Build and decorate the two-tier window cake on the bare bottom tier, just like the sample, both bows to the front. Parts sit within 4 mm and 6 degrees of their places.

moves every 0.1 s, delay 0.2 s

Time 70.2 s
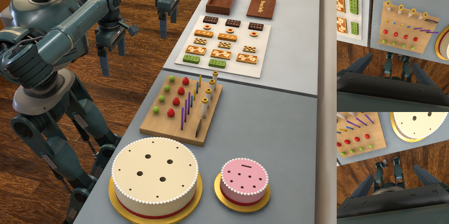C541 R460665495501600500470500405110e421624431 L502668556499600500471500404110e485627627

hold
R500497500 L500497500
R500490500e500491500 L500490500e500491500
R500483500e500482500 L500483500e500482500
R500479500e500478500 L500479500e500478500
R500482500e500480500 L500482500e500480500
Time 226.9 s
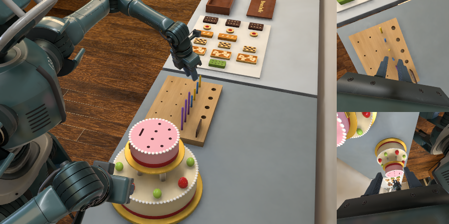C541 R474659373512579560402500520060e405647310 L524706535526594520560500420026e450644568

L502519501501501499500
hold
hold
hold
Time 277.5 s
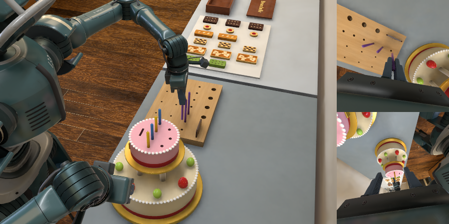C541 R474660373512579560402500520060e405646310 L513701496512599498488500401007e465645559

L494456474500504500500
L493460468500504501500
L492464464500505501500
L491468460500506500500e519479470
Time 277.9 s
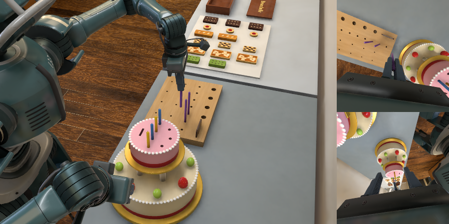C541 R474660373512579560402500520060e405646310 L511681487512599498484500401007e470638553

L490473457500506500500e518479468
L489477455500506500500e517481465
L489479453500507500500
L489481452500507499500
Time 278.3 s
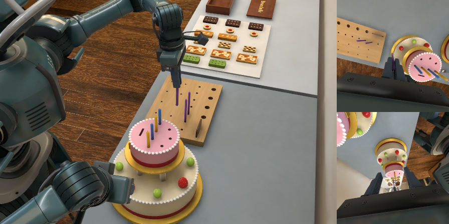C541 R474659373512579560402500520060e405646310 L508667471512599497476500403007e479629541

L488482452499507499500
L488483452499507500500
L489484452499507500500
L490492453500506500500e503488458
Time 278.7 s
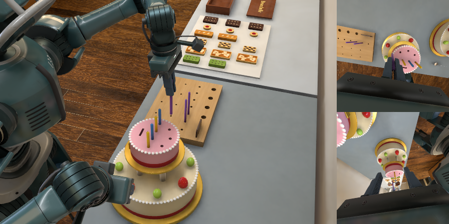C541 R474660373512579560402500520060e405646310 L503658450512599496466501406007e485623523

L490503458500506500500
L493515473
L497522489499502500500
L500516498
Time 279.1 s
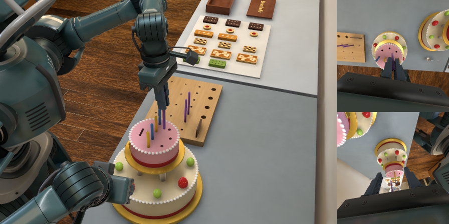C541 R474660372512579560402500520060e405646310 L499655430511599495457501410007e487618505

hold
hold
L500500500
hold
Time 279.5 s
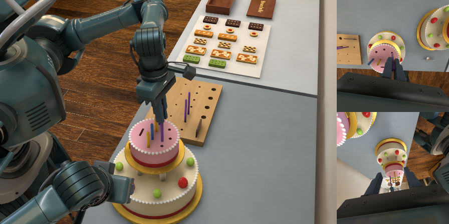C541 R474660373512579560402500520060e405646310 L498661427511599494455500410007e488621503

hold
L500500501
L500501501
hold
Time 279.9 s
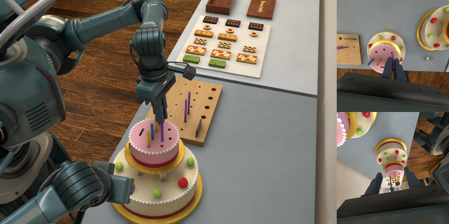C541 R474660373512579560402500520060e405646310 L498661427511599494455500411007e488621503

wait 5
L500501500
L500503500
L500505500
L500506500
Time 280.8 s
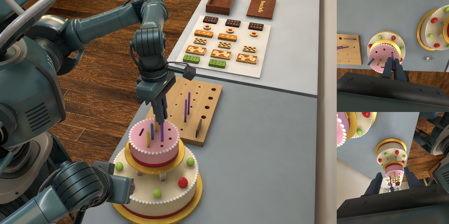C541 R474660373512579560402500520060e405646310 L498661428511599494455500411007e488621504

L499506501
L499505501
L500505500
L500505500
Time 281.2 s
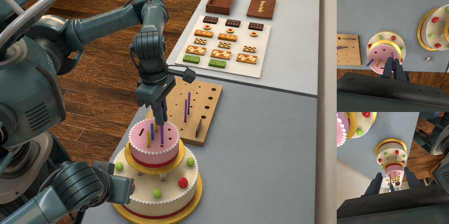C541 R474660373512579560402500520060e405646310 L498664428511599494455500410007e489622504

L500505500
L500505500
L500505500
L500505500
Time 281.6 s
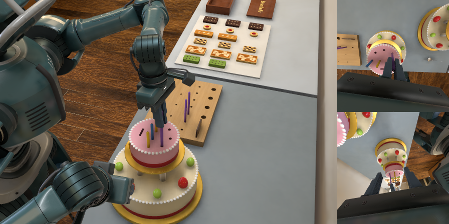C541 R474660373512579560402500520060e405646310 L498666428511599494455500411007e489623504

L500505500
L500505500
L500505500
L500505500
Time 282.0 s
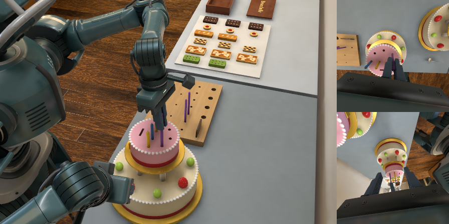C541 R474660373512579560402500520060e405646310 L498668428511599494455500410007e489625504

L500504500
hold
L500501500
hold
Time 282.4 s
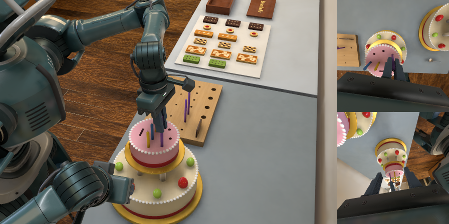C541 R474660373512579560402500520060e405646310 L498670428511599494455500410007e490625505

hold
hold
L500500500500500500509
hold
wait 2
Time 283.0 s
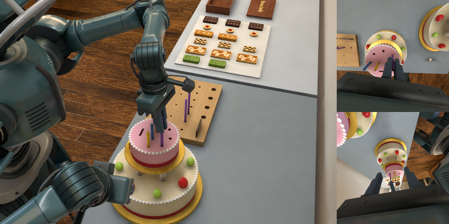C541 R474660373512579560402500520060e405646310 L498670428511599494455500410011e490626505

L500494500500500500511
L500484500
L500472500
L499463500
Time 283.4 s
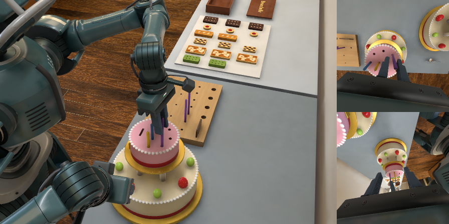C541 R474660373512579560402500520060e405646310 L498669428511599494455500410025e490625505

L500462504500499500500
L503465511500498500500
L507482523500497500500e495491518
L509508535500495500500
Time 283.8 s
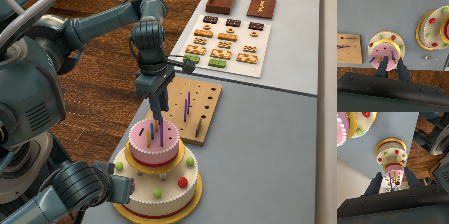C541 R474660373512579560402500520060e405646310 L498655428511599494456500410027e487619504

L511525542500494500500
L512530544500494500500
L512529544501494500500
L511529544501493501500
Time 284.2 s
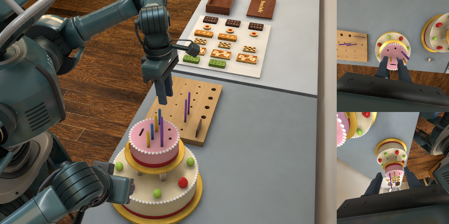C541 R474660373512579560402500520060e405646310 L501656442512599495462500408027e486620516

L511528544500493500500
L511529544500494500500
L511529544500494500500e482516537
L511529544500494500500
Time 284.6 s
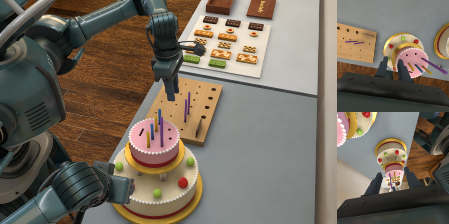C541 R474660373512579560402500520060e405646310 L506668461512599496471500404027e483629534

L511528544501494500500
L511528544501494500500
L512529544500493500500
L512529544500493500500
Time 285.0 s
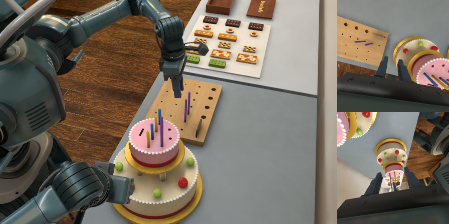C541 R474660373512579560402500520060e405646310 L510681480512599497480500402027e474637549

L511529543501494500500
L510530542501494500500
L508530534500495500500
L505529519500497500500
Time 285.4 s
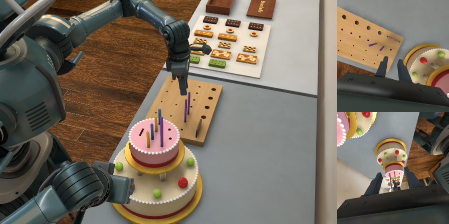C541 R474660373512579560402500520060e405646310 L515693499512599499489500401027e464643559

L502522507
L501510501
L500502500
hold
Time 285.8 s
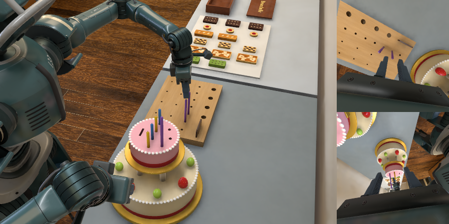C541 R474660373512579560402500520060e405646310 L517705508512599499494500400027e460647563

hold
hold
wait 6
L499508499
L499518499e502501500
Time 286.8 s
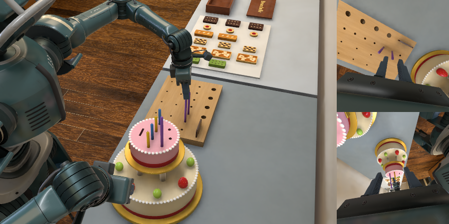C541 R474660373512579560402500520060e405646310 L517706508512599500494500400027e460647563

L499529499e502503499
L500533500
L500530500
L500520500
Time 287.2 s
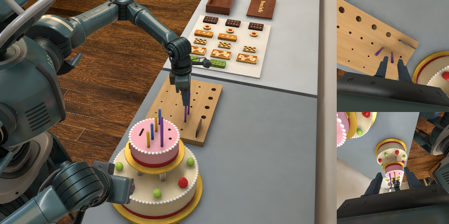C541 R474660373512579560402500520060e405646310 L517715508512599500494500400027e460648563

L500510500
hold
hold
L500499500500500500479
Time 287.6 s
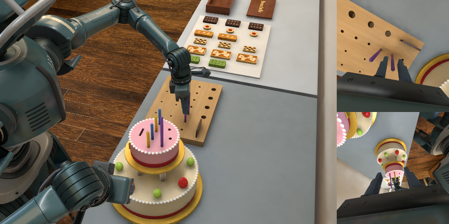C541 R474660373512579560402500520060e405646310 L517722508512599500494500400027e461651562

hold
hold
hold
hold
hold
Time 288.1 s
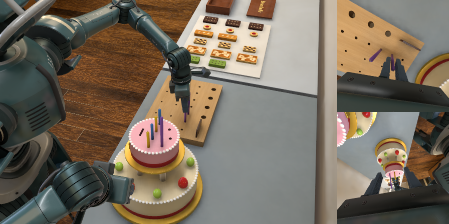C541 R474660373512579560402500520060e405646310 L517722508512599500494500400010e461651562

hold
L500500500500500500497
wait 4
L500491500
L500481499
L499471499
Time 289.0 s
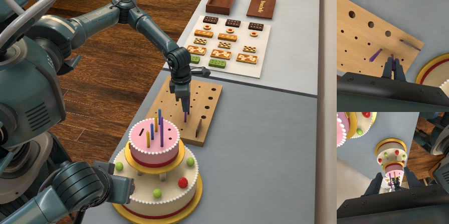C541 R474660373512579560402500520060e405646310 L517722508512599500494500400007e461651562

L499464497
L499456492500501500500
L497450485500502500500
L495451477500503500500
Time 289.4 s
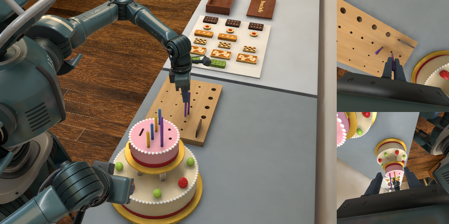C541 R474660373512579560402500520060e405646310 L517708507512599500494500400007e460648563

L494455469500504500500e517482485
L493461462500506500500
L492466457500506500500
L491470454500506500500
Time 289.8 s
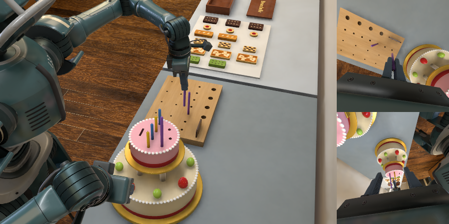C541 R474659373512579560402500520060e405646310 L515688496513599499489500401007e465642559

L491471453500507500500
L491472453500507500500
L491472452500507500500e520479464
L491472452500507500500
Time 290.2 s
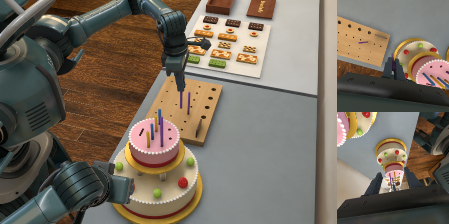C541 R474660373512579560402500520060e405646310 L511674476513599498479501402007e475635547

L491472453499506500500
L490472453499506500500
L490473452500507500500
L491479452500507500500
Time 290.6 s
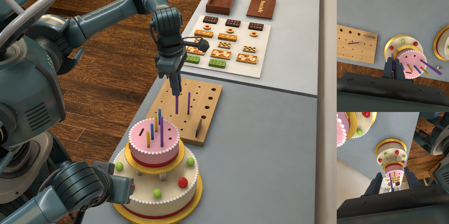C541 R474660373512579560402500520060e405646310 L507662456512599496470500405007e483626530

L491489454499507500500
L494507470e503497476
L498520487500502500500
L500517498
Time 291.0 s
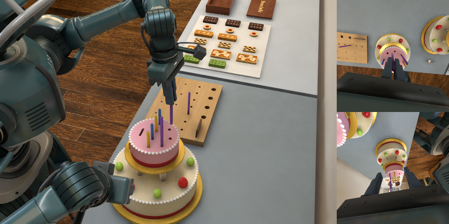C541 R474660372512579560402500520060e405646310 L504655436512599495460500408007e487620512

L500507500
hold
hold
hold
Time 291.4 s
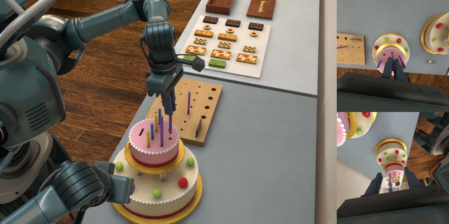C541 R474660373512579560402500520060e405646310 L503660434512599495459500409007e488622509

hold
hold
L500501501
hold
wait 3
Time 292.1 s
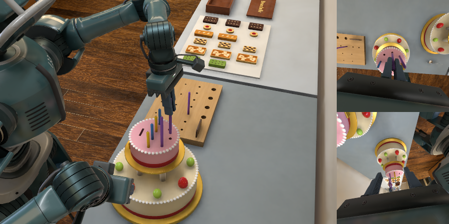C541 R474660373512579560402500520060e405646310 L503661435512599495459500409007e488622510

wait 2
L500501500
L500503500
L500505500
L500506500
L500506500
L500505500
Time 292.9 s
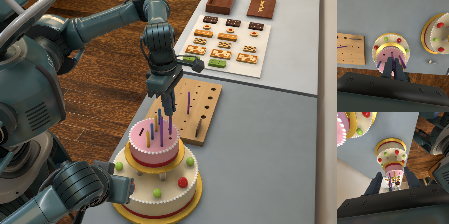C541 R474660373512579560402500520060e405646310 L503662435512599495459500409007e488623510

L500505500
L500505500
L500505500
L500505500
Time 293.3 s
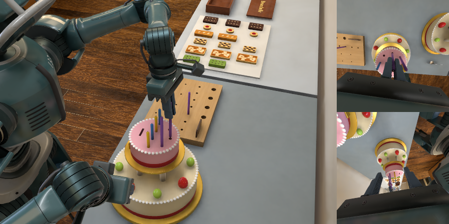C541 R474660373512579560402500520060e405646310 L503664435512599495459500409007e489624510

L500505500
L500505500
L500505500
L500505500
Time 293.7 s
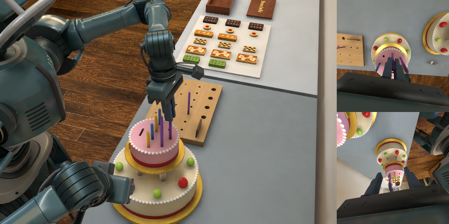C541 R474660373512579560402500520060e405646310 L503667435512599495459500409007e489625510

L500505500
L500505500
L500505500
hold
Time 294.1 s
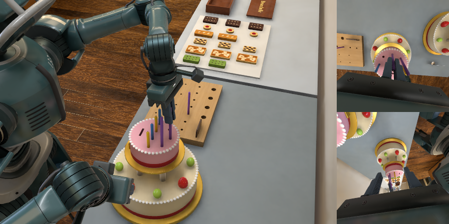C541 R474660373512579560402500520060e405646310 L503669435512599495459500409007e489626510

L500501500
hold
hold
L500500500500500500509
hold
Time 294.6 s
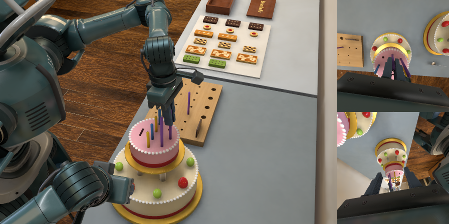C541 R474660373512579560402500520060e405646310 L503670435512599495459500409007e489627511

hold
hold
L500494500500500500506
L500484500
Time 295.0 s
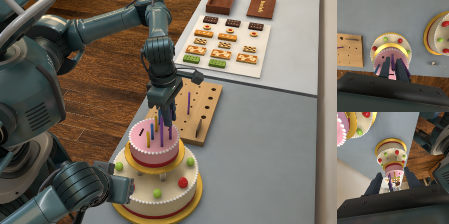C541 R474660373512579560402500520060e405646310 L503670435512599495459500409016e489627511

L500472500
L499462500
L501461504500499500504
L503467513500498500500
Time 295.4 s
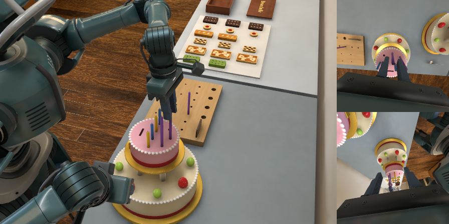C541 R474660373512579560402500520060e405646310 L503661435512599495459500409022e489624510

L506485525500497500500
L508508537500495500500
L510524544500494500500e494514542
L510529546500494500500
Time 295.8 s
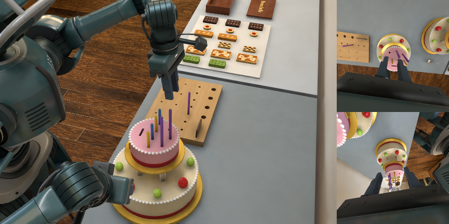C541 R474660372512579560402500520060e405646310 L505651442512599495463500407026e486619513

L510529546500494500500
L510529546500493500500
L510529545501493501500
L510529545501494501500
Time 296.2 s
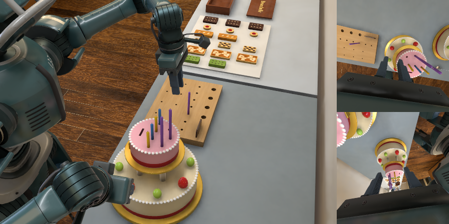C541 R474660373512579560402500520060e405646310 L509664462513599496472500404026e483626531

L510528546500494500500
L510528546500493500500e477514533
L510529546500493500500
L510528546500494500500
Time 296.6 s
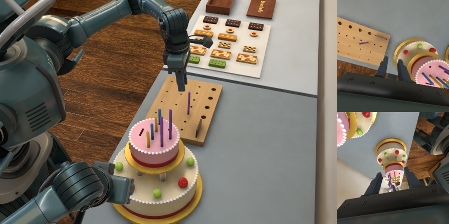C541 R474660373512579560402500520060e405646310 L513676482512599497481500402026e475635547

L509529546501494500500
L510529546501494500500
L510529545500494500500
L510529544500493500500
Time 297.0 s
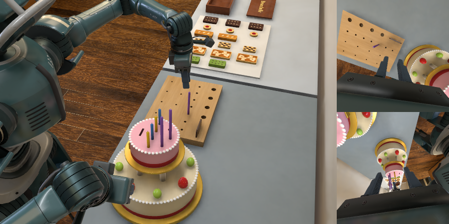C541 R474660373512579560402500520060e405646310 L517689502512599499490500400026e465641559

L507530535500495500500
L504530520500497500500
L502523508
hold
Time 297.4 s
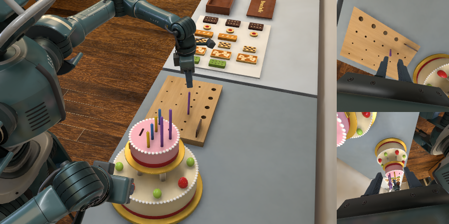C541 R474660373512579560402500520060e405646310 L520702518512599499498499400026e456646565

L500502500
hold
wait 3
L500499498
hold
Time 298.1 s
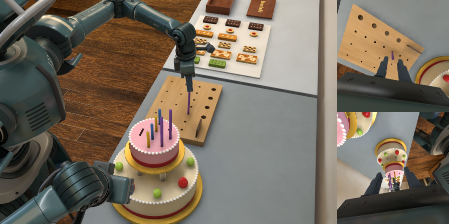C541 R474660373512579560402500520060e405646310 L520706519512599500499500400026e456648566

hold
hold
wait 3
L499509500
L499519500
